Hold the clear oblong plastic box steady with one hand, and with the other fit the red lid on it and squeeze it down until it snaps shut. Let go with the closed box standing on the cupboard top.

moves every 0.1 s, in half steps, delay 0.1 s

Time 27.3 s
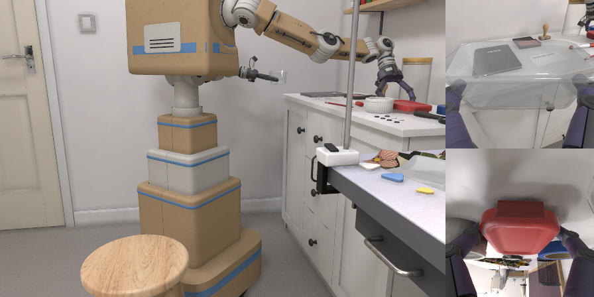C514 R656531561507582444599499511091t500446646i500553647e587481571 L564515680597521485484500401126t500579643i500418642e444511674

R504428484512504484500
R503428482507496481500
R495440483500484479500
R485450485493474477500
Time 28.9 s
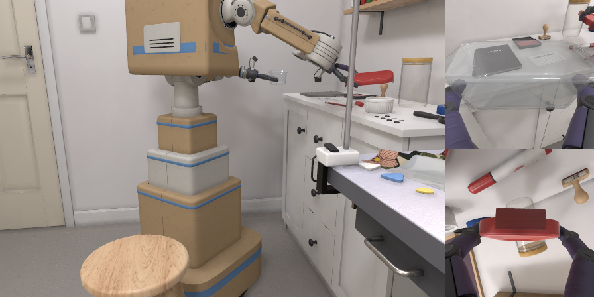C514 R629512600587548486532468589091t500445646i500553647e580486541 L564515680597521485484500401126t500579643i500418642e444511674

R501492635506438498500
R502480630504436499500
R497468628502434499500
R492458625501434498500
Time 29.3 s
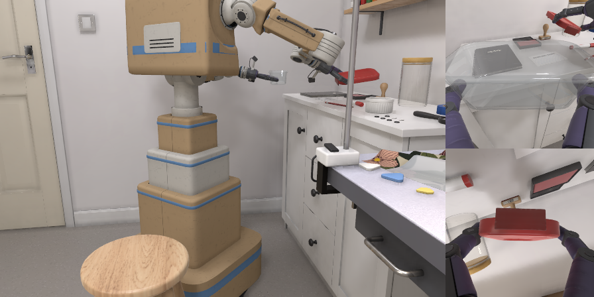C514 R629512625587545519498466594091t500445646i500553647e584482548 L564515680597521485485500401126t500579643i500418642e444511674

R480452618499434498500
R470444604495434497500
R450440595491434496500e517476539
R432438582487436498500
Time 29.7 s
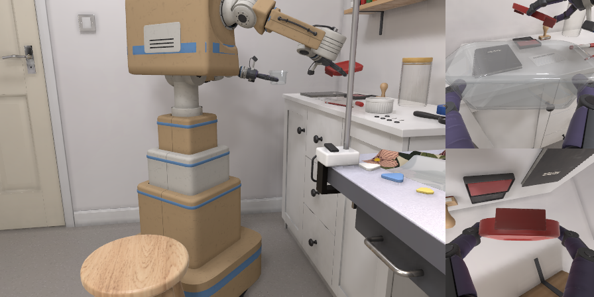C514 R625502653568544558451468581091t500445646i500553647e587479553 L564515680597521485485500401126t500579643i500418642e444511674

R409442568480438497500
R392446552476440495500
R378456533473444491500e514452569
R375468515468450490500e514430565
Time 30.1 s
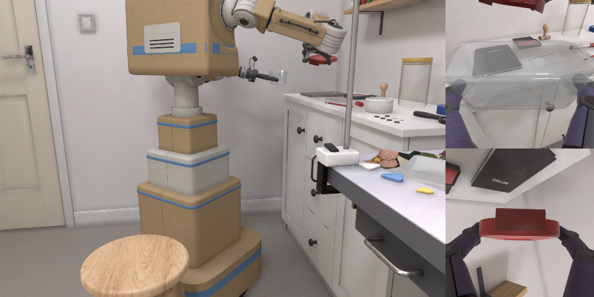C514 R607492668540551576420479556091t500445646i500553647e590473564 L564515680597521485485500401126t500579643i500418642e444511674

R378484502466458491500e513414561
R391500492468470490500e508416556
R405512488472476489500e499428554
R422516489474480491500e495440549
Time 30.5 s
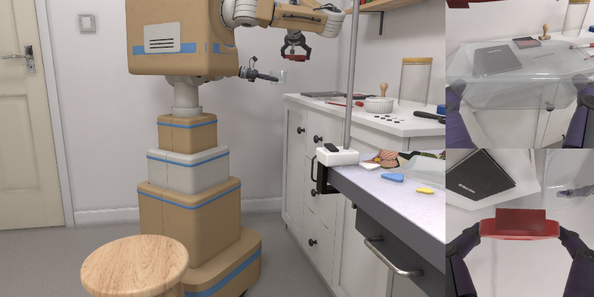C514 R583489670522564573406494533091t500445646i500553647e593458576 L564515680597521485484500401126t500579643i500418642e444511674

R431520493477484492500e492446550
R439522497479486493500e487456548 Le502498501
R449518498484488494500e485468542
R464514498489490497500e490478530
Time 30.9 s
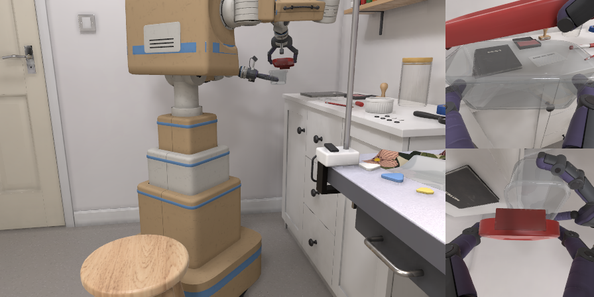C514 R568494668517574565402504521091t500445646i500553647e591446586 L564515680597521485484500401126t500579643i500418642e444511674

R477506498493494498500e493488519
Re496494509
L498496501
hold
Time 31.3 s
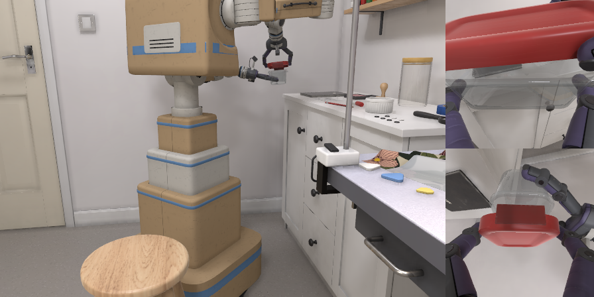C514 R564496668516577562402508517091t500445646i500553647e589443590 L564515680597521485485500401126t500579643i500418642e444511674

R495498497
hold
hold
R496496499506500498500
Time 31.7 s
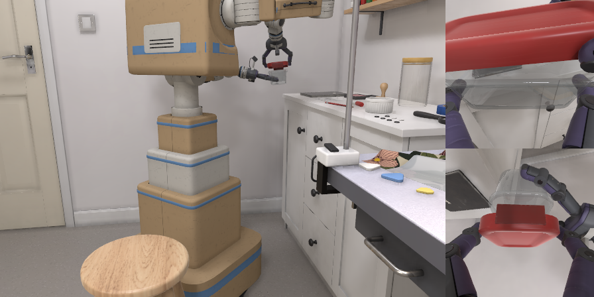C514 R563497668516577562402507517091t500445646i500553647e589443590 L564515680597521485484500401126t500580643i500419642e444511674

R496498499512498499500e510508483
R495502497514496498500
R494506495513496496500e510512476
R494506495511496495500
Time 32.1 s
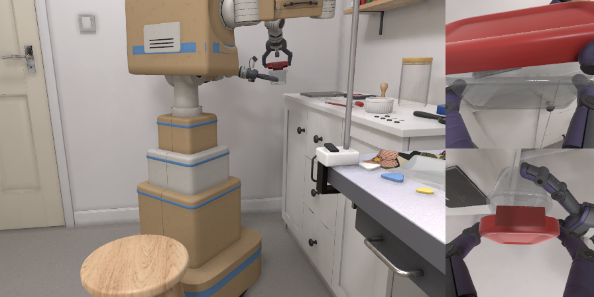C514 R563497669516573567402507516091t500445646i500553647e590444588 L564515680597521485484500401126t500579643i500419642e444511674

R495504497e503502489
Re500500494
R496496499502498499500 Le504496505
hold
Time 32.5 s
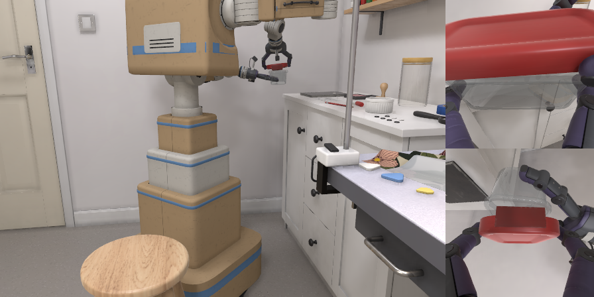C514 R563498668517569570401509515091t500445646i500553647e591445586 L564515680597521485485500401126t500579643i500419642e444510674

hold
R496496499
R498502501
R499504502501500502500
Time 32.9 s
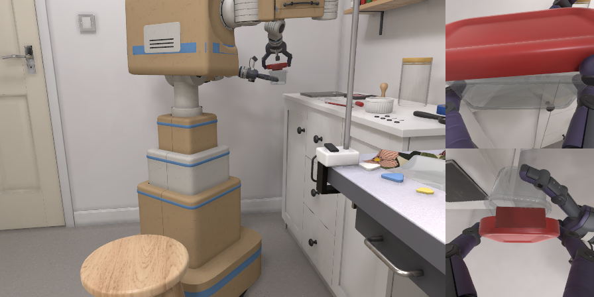C514 R563498668516568571401509514091t500445646i500553647e591446585 L564515680597521485485500401126t500579643i500419642e444511674

R501506502
R499506498501500502500
R496506495
R496506495
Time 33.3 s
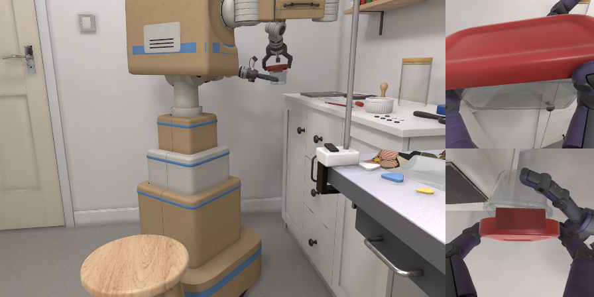C514 R563500669516569571401508514091t500445646i500553647e592448584 L564515680597521485485500401126t500579643i500418642e444511674

R496508495
R497508497
R497506497
R499504498
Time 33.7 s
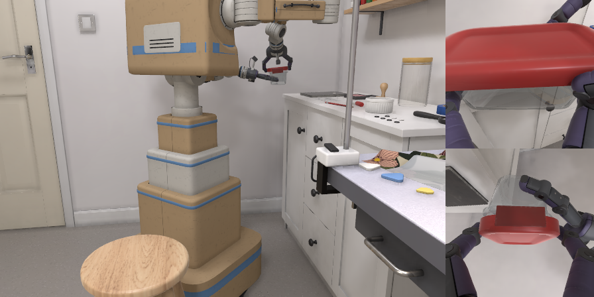C514 R563502668515568571401508514091t500445646i500553647e592450583 L564515680597521485484500401126t500579643i500419642e444511674

R504500499
R504500501499500504500
R502502501501500510500
R498504501503500510500
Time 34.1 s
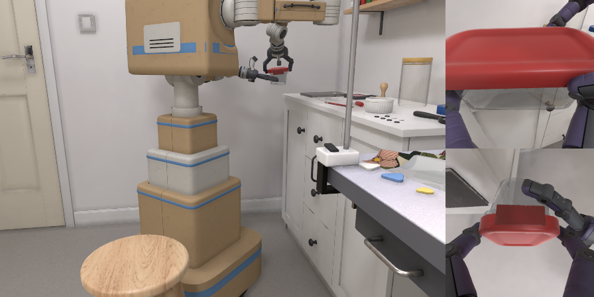C514 R564504668515569571401507514091t500445646i500553647e592451581 L564515680597521485485500401126t500579643i500418642e444511674

R496504499502500506500
R494502500
hold
hold
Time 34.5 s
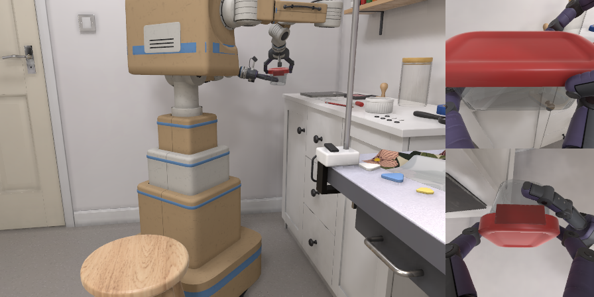C514 R565505668512569572401502514091t500445646i500553647e593453578 L564515680597521485484500401126t500579643i500418642e444511674

hold
R496498499
R498496499
R499496498
R501496498501500502500
R501498498500500506500
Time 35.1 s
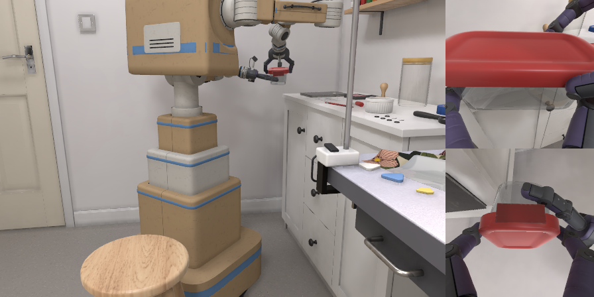C514 R565505668511569572401502514091t500445646i500553647e593453578 L564515680597521485484500401126t500579643i500418642e444511674

R499500498501500510500
R498500499501500510500
R498500499503500510500
R496502499502498508500
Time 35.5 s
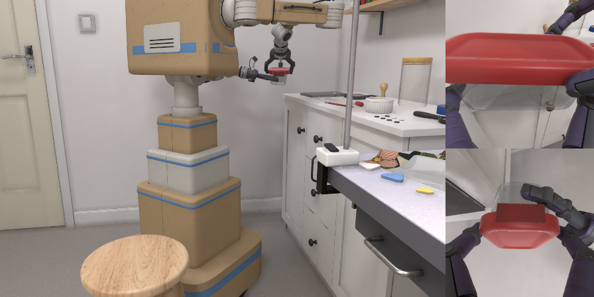C514 R565505668508569572401496515091t500445646i500553647e593454575 L564515680597521485485500401126t500579643i500418642e444511674

R496502499
hold
hold
R494498500498500501500
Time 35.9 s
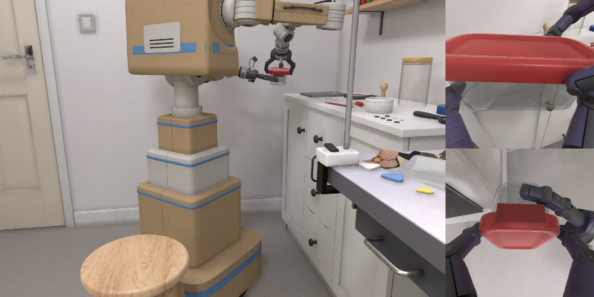C514 R565505668505568573401492514091t500445646i500553647e593455573 L564515680597521485485500401126t500579643i500418642e444511674

R496496501
R497494503497498503500
R497494503493498504500
R497494503488498503500e498478521
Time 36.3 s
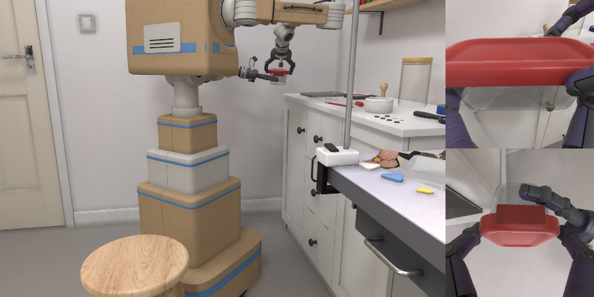C514 R565505668504569572401491514091t500445646i500553647e593455573 L564515680597521485485500401126t500579643i500418641e444511674

R497496503488498501500
R496496501490498501500
R496498499492500502500
hold
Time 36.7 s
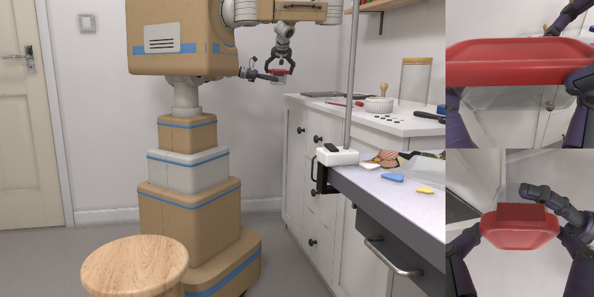C514 R565505668502575566401491514091t500445646i500553647e593451577 L564515680597521485485499401126t500579643i500418641e444511674

hold
hold
R496502499499498496500 Lt500476507i500537510
R494506500498498494500
R492510500498500492500
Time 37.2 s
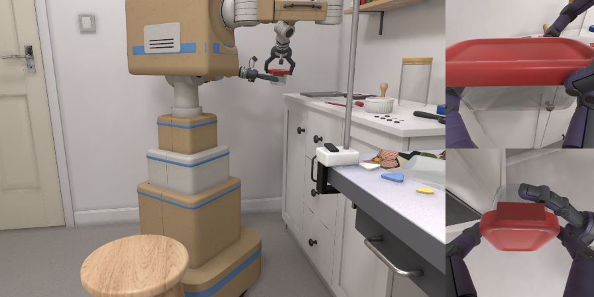C514 R565505668502575566402491514091t500445646i500553647e593451578 L564515680597521485485500401126t500579643i500418641e444511674

R491514498498500494500
R493516498
R495516497
R496512499498498499500
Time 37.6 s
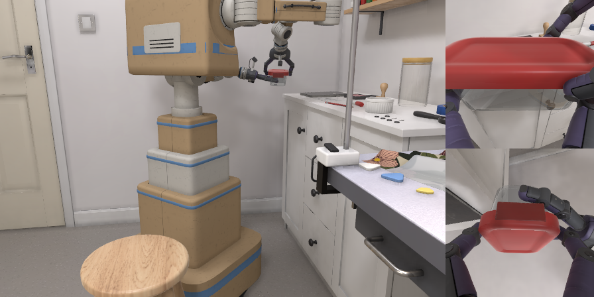C514 R565507669506575565401495515091t500445646i500553647e592451580 L564516680597521485484500401126t500579643i500418641e444511674

hold
R496498499
R497488497
R498482499
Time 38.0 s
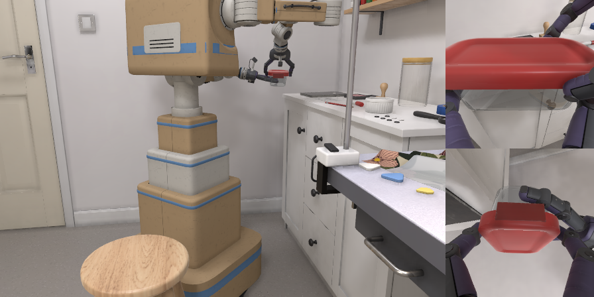C514 R565507669506575565401495514091t500445646i500553647e592451580 L564516680597521485485501401126t500578643i500417641e444511674

R498478499
hold
R496490499
hold
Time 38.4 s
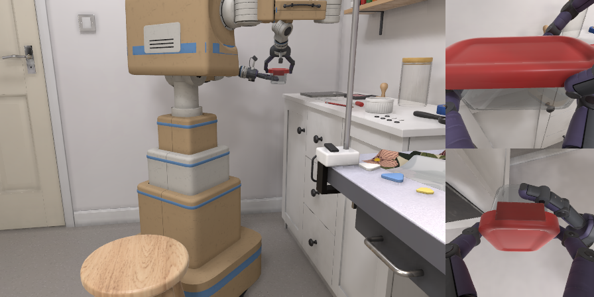C514 R565504668506576565401496514091t500445646i500553647e592449580 L565514680597520485485500401126t500578643i500418641e444511674

hold
R498502499
R496510501
R496516499 Lt500478507i500538510
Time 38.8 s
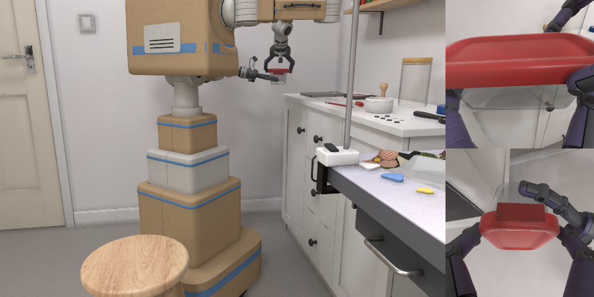C514 R565504668506576565401496514091t500445646i500553647e592449580 L564515680597521485485500401126t500578643i500418641e444511674

R494518500
R493520498
R493520498
R493520498
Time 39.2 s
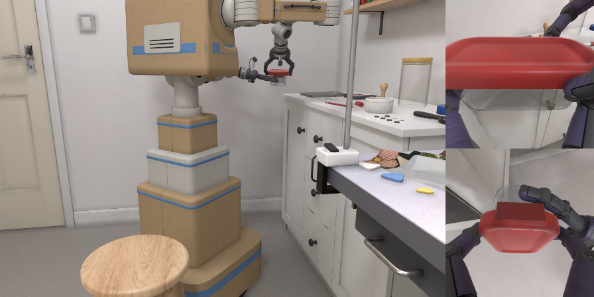C514 R565507669506576565401496514091t500445646i500553647e592451580 L564516680597521485485500401126t500579643i500418641e444511674

R493520498
hold
Li500540510
R494512500
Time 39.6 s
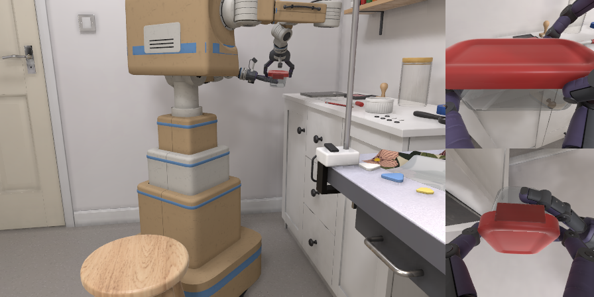C514 R564509669506575566401495514091t500445646i500552647e592453580 L564517681596522485485501401126t500579643i500418641e443511674

hold
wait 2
R495498497
R497486497
R498474499
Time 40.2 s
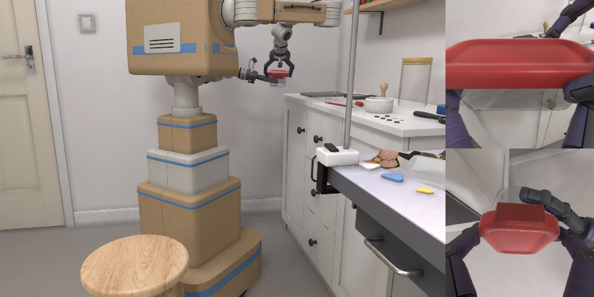C514 R565508668506575565401495514091t500445646i500552647e592452580 L564516680597521485484501401126t500579643i500418641e443511674

R498470501
R496476501
hold
hold
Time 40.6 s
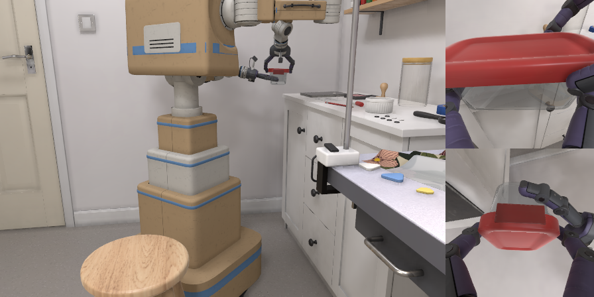C514 R565504668506576565401496514091t500445646i500552647e592449581 L564515680597521485485500401126t500579643i500418641e444511674

hold
R498502499499500498500
R498510499499500496500
R496516499
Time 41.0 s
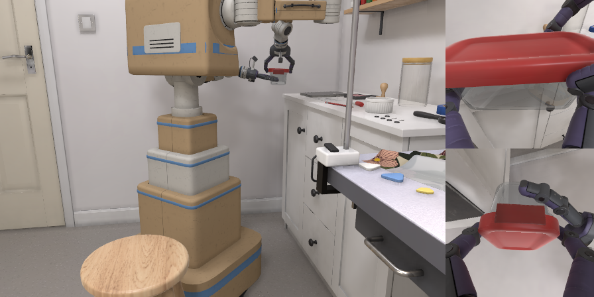C514 R565504668506576565401496514091t500445646i500552647e592449581 L564515680597521485485500401126t500579643i500418641e444511674

R494518500
R494520500
R493522498499500498500
R493522498
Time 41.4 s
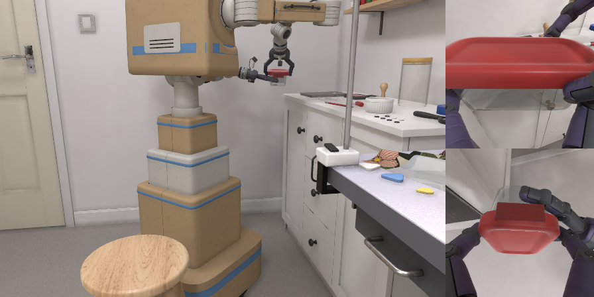C514 R565507669507576565401497514091t500445646i500552647e592451581 L564516680597521485485500401126t500579643i500418641e444511674

R493520498
R494518500
hold
hold
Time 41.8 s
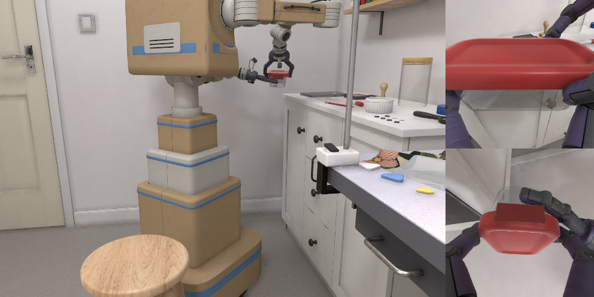C514 R565510668508576565401498515087t500445646i500549647e592453581 L564516680597521485484501401126t500579643i500418641e443511674

Rt500525499i500472496
Rt500523499i500474497
Rt500522500i500476498
Rt500521500i500478498
Rt500519501i500480499
R492502500t500518501i500482499
R494492500t500517500i500483499
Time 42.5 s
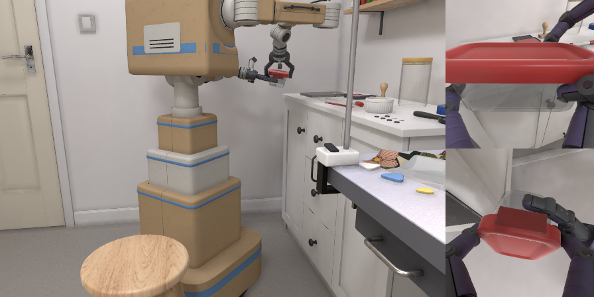C514 R565510668508576565401498515085t500445646i500546647e592453582 L564516681596522484484501401126t500579643i500418641e444511674

R496480499t500517501i500484500
R494476500
R494476500i500484499e499482502
R494478502t500519500i500480498
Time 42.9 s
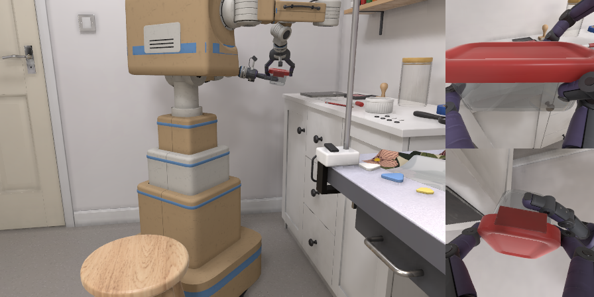C514 R565508668508576564401499515086t500445646i500547647e592452582 L564514680597521484484500401126t500579643i500418641e444511674

R494480502t500522500i500477498
Ri500477498
Rt500519500
Rt500518500i500478498
hold
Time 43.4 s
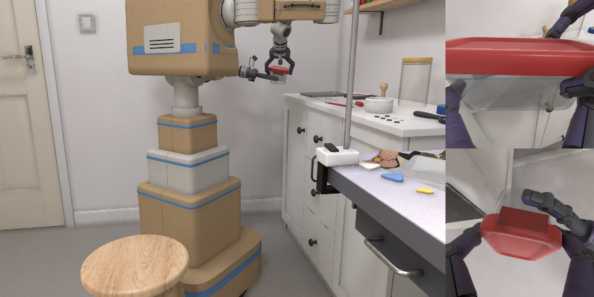C514 R565506668508576564401499514084t500446646i500547647e592449582 L564514680597520484484499401126t500579643i500418641e444511674

Rt500513500i500484499
Rt500505500i500495500
R494494502t500499500i500501500
Rt500497500i500503500
Rt500496500i500505500
Rt500491500i500512499
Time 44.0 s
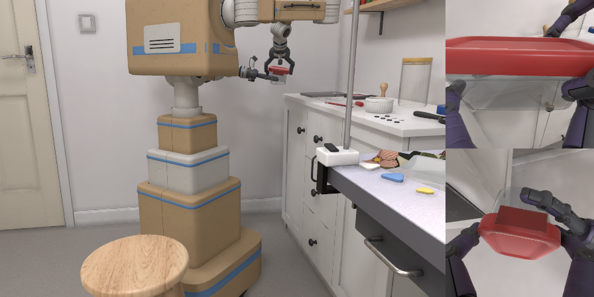C514 R565506668508576564401498514090t500443646i500550647e592450582 L564514680597521484484499401126t500579643i500418641e444511674

R498494501t500491500i500513499
R499494504t500496500i500509499
R498492509t500503500i500502500
R498486515
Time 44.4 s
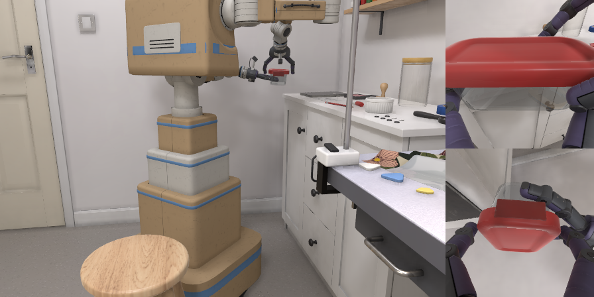C514 R565505669508576564401498514111t500434646i500562646e592449582 L564515680597521485484499401126t500579643i500418641e444511674

R502480520502502501500
R504470530505502503500
R504462536505502503500t500501500i500499500
R504464534502502501500
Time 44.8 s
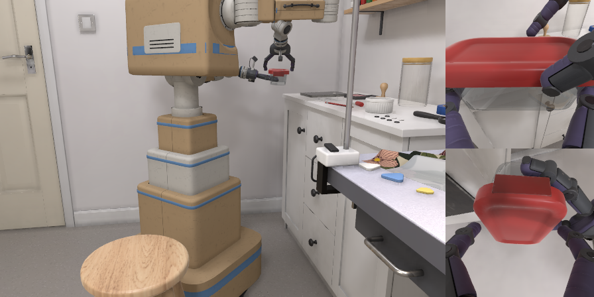C514 R566501674507575566401496515106t500438646i500561647e591448584 L564515680597521485485500401126t500579643i500418641e444511674

R503472526502502501500
R499484513
hold
hold
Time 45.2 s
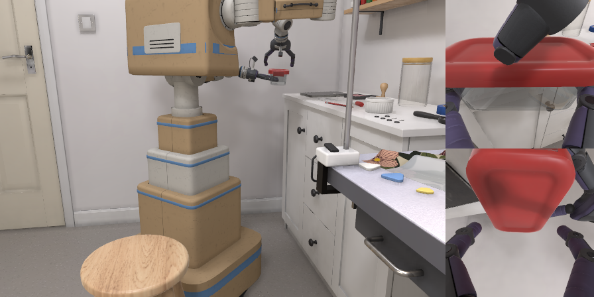C514 R567497679507574567401495516105t500439646i500561647e590446588 L564515680597521485485500401126t500579643i500418641e444511674

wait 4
R498498499
hold
hold
hold
R498498501t500512500i500488500
R498500501
R496502499499502498500i500488500
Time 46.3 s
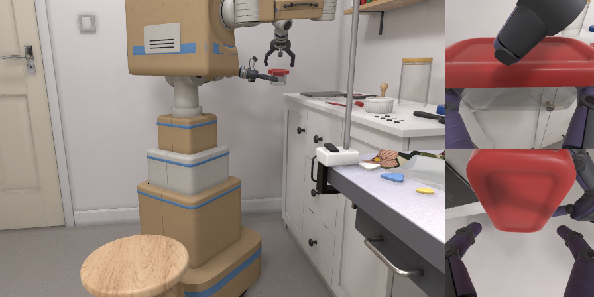C514 R567497679507574567401495516101t500441646i500559647e590446587 L564515680597521485484500401126t500579643i500418641e444511674

R496502499t500505500i500488500
R496500499t500504500i500495500
R496502499499500498500t500504500i500495500
Rt500507500i500496500
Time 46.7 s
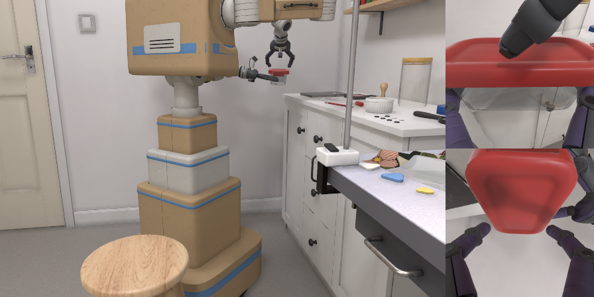C514 R567498679508574566402496517075t500452646i500544647e590446588 L564515680597521485484500401126t500579643i500418641e444511674

R496502499t500498501
Rt500506500i500484498
R498502499499500498500t500503500i500496500
R498500501t500513499i500487498
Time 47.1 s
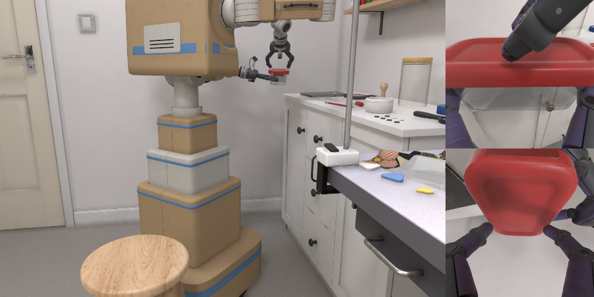C514 R567499679508574566401496517067t500455646i500538646e590447588 L564515680597521485484500401126t500579643i500418641e444511674

R496502501t500502500i500503501
R496500499499502498500i500506501
R496502499i500509501
R498504499t500498500
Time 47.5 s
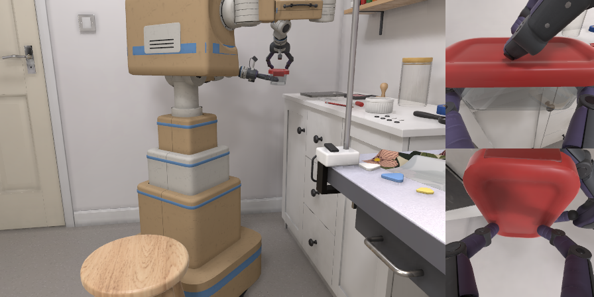C514 R567500679509575566401497517052t500463646i500532646e590447589 L564515680597521485484500401126t500579643i500418641e444511674

R498508499
R498514499i500504500
R496520499
R498524499t500498501i500505501
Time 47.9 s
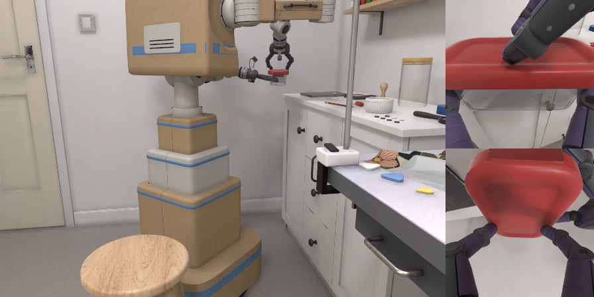C514 R567501679510574566402498518059t500461646i500537646e590448589 L564516680597521485485499401126t500579643i500418641e444511674

R497526497
R497526497i500507501
R495528497t500498500i500507502
Ri500508502
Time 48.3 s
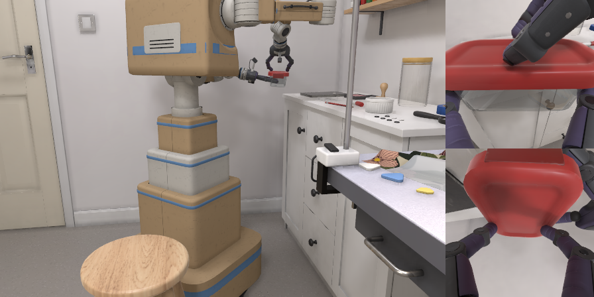C514 R567503680510573567402497518059t500461646i500536645e590450588 L564517680596521485485499401126t500579643i500418641e444511674

hold
R493518496i500512502
Ri500514502
Ri500515502
Ri500516502
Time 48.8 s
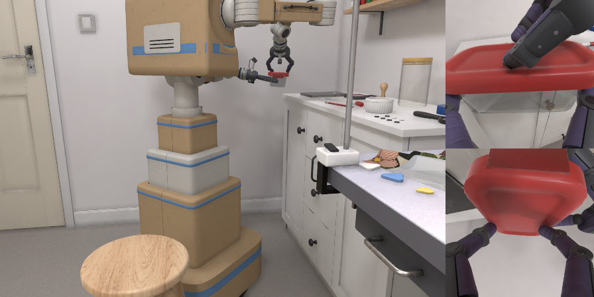C514 R568504680510573567402497518057t500460646i500534646e590450588 L564516680597521485485499401126t500580643i500418641e444512674

R493514496t500495500i500521501
R493502496t500481500i500536499
R493490496t500472499i500547495
R491482498t500474498i500549492
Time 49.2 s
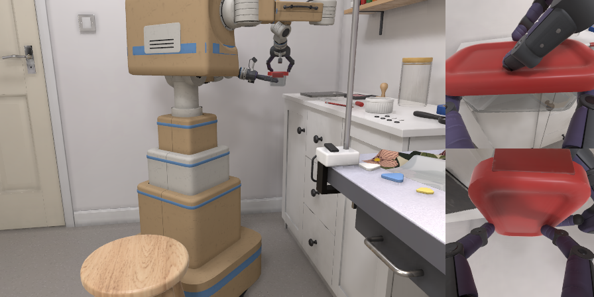C514 R568503679510574567402498518076t500451646i500543648e590450588 L564515680597520485484499401126t500580643i500418641e444512674

R494474502t500487499i500522495
R496478501t500499500i500492501 Lt500478506i500533506
Rt500503502i500482505 Lt500512497i500479496
R498494499t500506501i500484504 Lt500518495i500468493
